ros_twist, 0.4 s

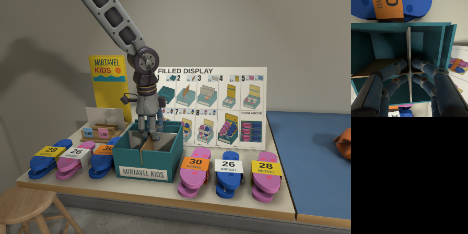R 819 -6 98, 6 5 -100, 69 72 8, 10, tips 18 -13 146, 18 13 146, -18 13 146, -18 -12 146. Base. Camera 514 -662 475, 47 78 -41, 85 -53 -4

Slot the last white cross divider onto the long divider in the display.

twist: {linear: {x: 0.000, y: 0.000, z: 0.020}, angular: {x: 0.00, y: 0.00, z: 0.00}}
gripper: {position: 0.014}
thumb: {thumb_x: 0.000, thumb_y: 0.000, thumb_z: 0.000}
index: {index_x: 0.000, index_y: 0.000, index_z: 0.000}
middle: {middle_x: 0.000, middle_y: 0.000, middle_z: 0.000}
ring: {ring_x: 0.000, ring_y: 0.004, ring_z: 0.001}
cmd_vel: {linear: {x: 0.000, y: 0.000}, angular: {z: 0.000}}
